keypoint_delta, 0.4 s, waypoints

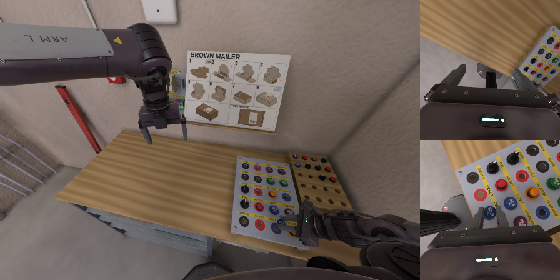R 281 607 171, -48 82 31, 53 0 85, 26. L -148 333 357, 0 100 0, 98 0 18, 110. Base. Camera 733, 0 69 72, 100 0 0

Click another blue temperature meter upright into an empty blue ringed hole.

R497506496511500521483500478 L500500500 B500500500
